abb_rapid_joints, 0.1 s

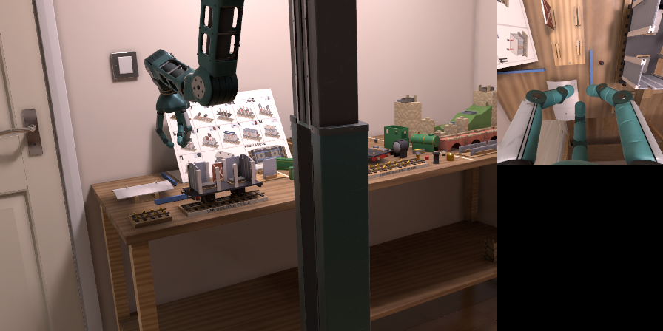R joints 63 9 99 -30 -80 -137, 208 -379 167, -3 0 -100, 34 94 -1, 24, tips 0 -20 153, 18 10 153, -18 10 153. Torso joints 843. Base. Camera 263 1100 436, -17 -96 -24, -98 19 -7
MoveAbsJ [63.0,9.4,99.5,-29.7,-80.4,-136.5], vmax, fine, tool0;
g_MoveTo 23.9;
Set_thumb [0.0,-20.1,152.9];
Set_index [17.6,10.1,152.8];
Set_middle [-17.6,10.2,152.6];
Set_torso [842.5];
Set_base [0.0,0.0,0.0];

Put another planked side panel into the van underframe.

MoveAbsJ [66.2,16.2,86.1,-21.1,-66.1,-148.3], vmax, fine, tool0;
g_MoveTo 24.0;
Set_thumb [0.0,-20.2,152.9];
Set_index [18.0,9.7,152.8];
Set_middle [-17.7,10.5,152.6];
